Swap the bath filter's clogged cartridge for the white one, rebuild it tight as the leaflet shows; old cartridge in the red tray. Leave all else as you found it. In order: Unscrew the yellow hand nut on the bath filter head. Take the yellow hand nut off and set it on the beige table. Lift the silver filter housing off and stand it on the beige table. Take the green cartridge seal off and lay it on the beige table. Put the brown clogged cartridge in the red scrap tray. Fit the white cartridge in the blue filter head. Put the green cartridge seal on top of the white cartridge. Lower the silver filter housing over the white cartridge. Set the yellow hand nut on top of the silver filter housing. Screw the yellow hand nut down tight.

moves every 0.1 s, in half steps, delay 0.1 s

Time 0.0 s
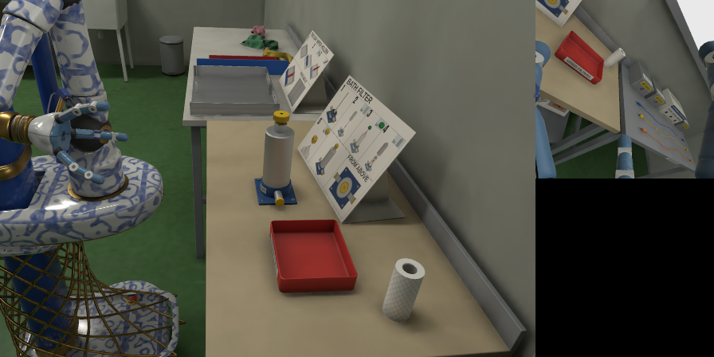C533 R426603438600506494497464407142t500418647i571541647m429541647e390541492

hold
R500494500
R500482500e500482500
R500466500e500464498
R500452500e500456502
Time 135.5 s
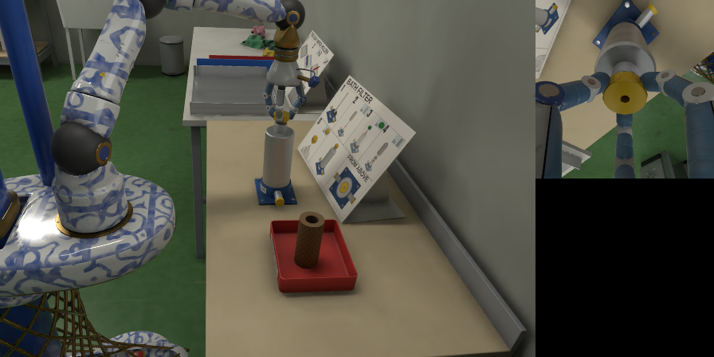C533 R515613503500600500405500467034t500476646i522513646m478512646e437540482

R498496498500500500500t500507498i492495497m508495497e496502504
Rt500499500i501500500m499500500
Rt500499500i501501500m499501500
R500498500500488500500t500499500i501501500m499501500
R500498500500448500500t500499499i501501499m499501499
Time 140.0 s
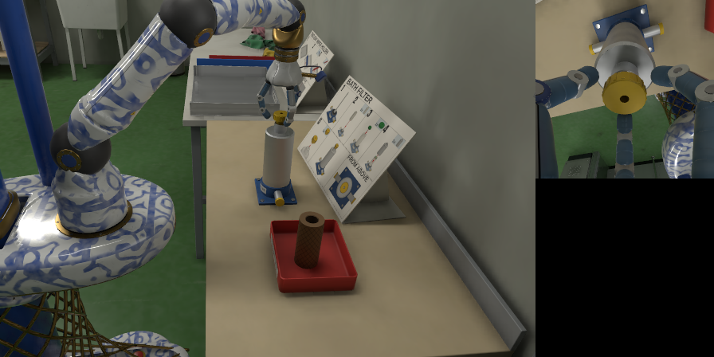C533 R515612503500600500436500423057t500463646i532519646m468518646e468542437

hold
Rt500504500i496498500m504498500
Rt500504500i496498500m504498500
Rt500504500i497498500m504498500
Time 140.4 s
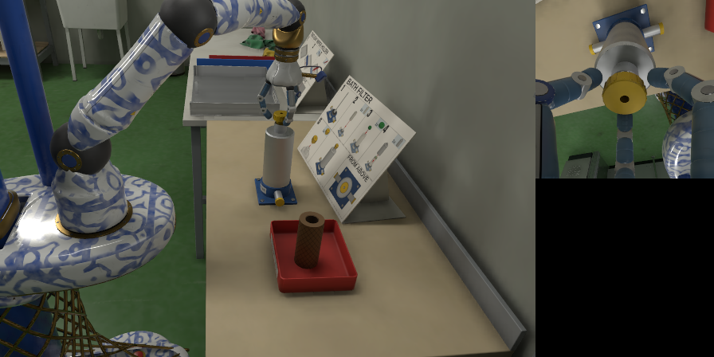C533 R515612503500600500436500423049t500467646i528517646m472516646e468542437

Rt500504500i496498500m504498500
Rt500504500i497498500m504498500
Rt500504500i497498500m504498500
Rt500504500i497498500m499500500
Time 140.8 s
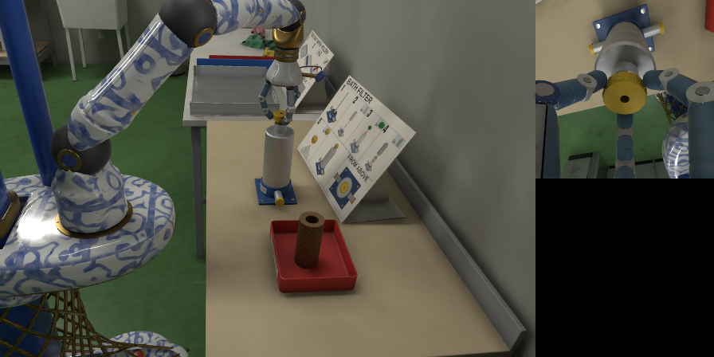C533 R515612503500600500436500423040t500472646i524514646m476514646e468542437

Rt500502500i497498499m504498499
Rt500514495i482489492m519489491
R498500500500504500500t500522489i473484484m529483483
R500500500500538500500
R500500500500584502500
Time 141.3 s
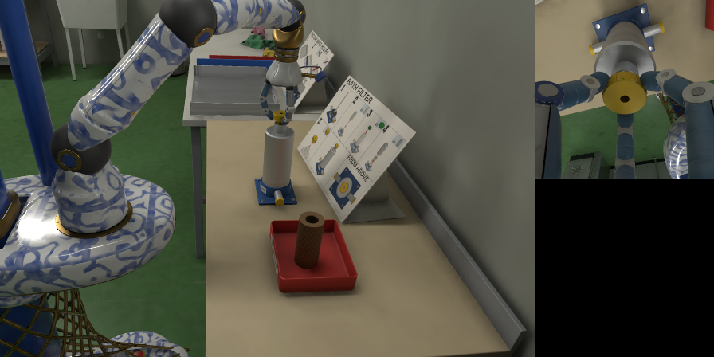C533 R515612503500600500432500426034t500475646i522512646m479513646e468542437

R500498500500610502500t500522489i472485483m528483483
R500498500500614500500t500525487i468483479m530481479
R500498500500614500500t500528485i465481476m533479476
R500498500500616500500t500529484i464480474m535478474
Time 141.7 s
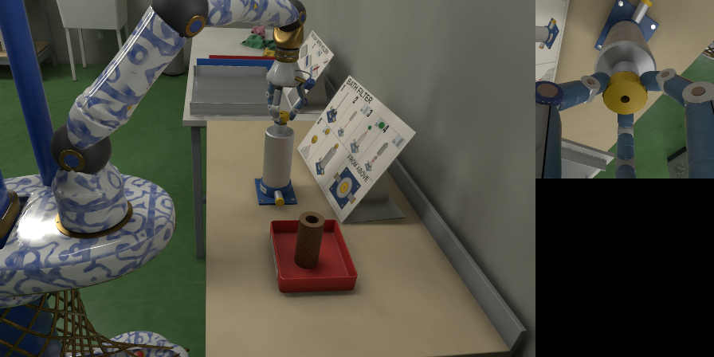C533 R515613503500600500400500497034t500475646i522512646m479513646e464539441

R500498500500616500500
R500498500500614500500
R500498500500614500500
R498498500500614500500
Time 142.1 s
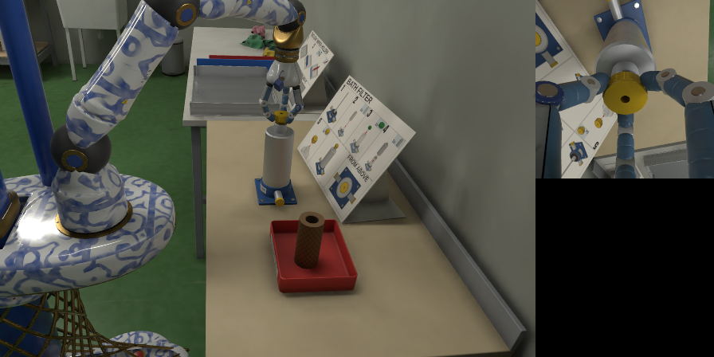C533 R515613503500600500433500574034t500475646i522512646m479513646e460536445

R498498500500616500500
R500498500502614500500
R500498500502614500500
R500498500500616502500
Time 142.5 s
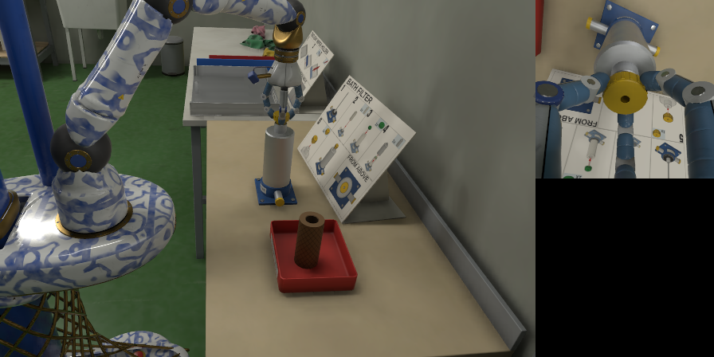C533 R515613503500600501513499599034t500475646i522512646m479513646e457535449

R500498500500616502500
R500498500500614500500i464482474m534478474
R500498500500614500500
R500498500500616500500
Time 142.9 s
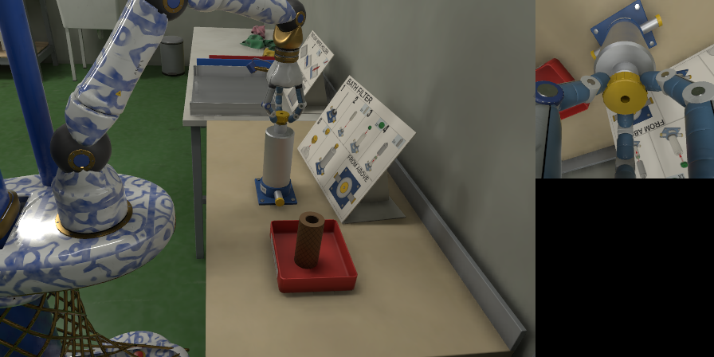C533 R515613503500600500584500555034t500476646i522513646m479513646e454534452

R500498500500616500500
R500498500500616500500
R500498500500614500500
R500498500500614498500e492498505
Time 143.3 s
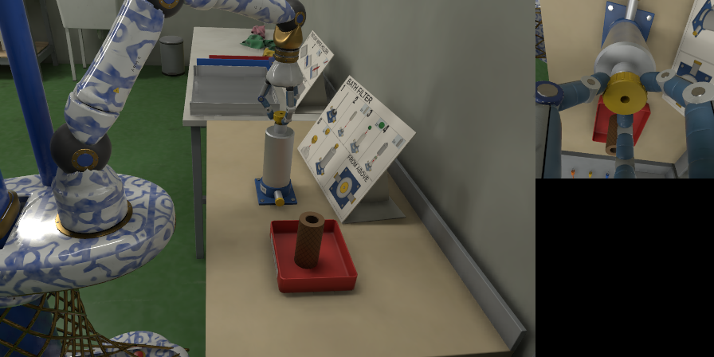C533 R515613503499600500596501471034t500475646i521513646m479513646e452534455

R500498500502616498500
R500498498502614500500
R500498500500614500500
R500498500500616500500
